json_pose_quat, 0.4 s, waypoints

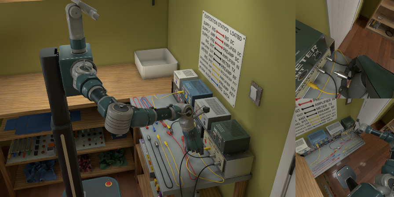R 543 -420 120, 29 37 -88, 6 -93 -37, 3, tips 18 34 106, 18 59 108, 6 45 63, -10 42 56, -22 41 51. Base. Camera 72 -1411 1031, 19 84 -51, 97 -23 -1
{"arm": {"position": [0.543, -0.420, 0.120], "rotation": [0.191, -0.970, -0.001, -0.151], "gripper": 0.003, "thumb": [0.018, 0.034, 0.106], "index": [0.018, 0.059, 0.108], "middle": [0.006, 0.045, 0.063], "ring": [-0.010, 0.042, 0.056], "little": [-0.022, 0.041, 0.051]}, "base": [0.000, 0.000, 0.000]}

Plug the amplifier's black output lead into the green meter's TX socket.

{"arm": {"position": [0.552, -0.429, 0.123], "rotation": [0.191, -0.970, 0.032, -0.150], "gripper": 0.000, "thumb": [0.020, 0.054, 0.094], "index": [0.023, 0.038, 0.094], "ring": [-0.010, 0.042, 0.057], "little": [-0.021, 0.041, 0.052]}}
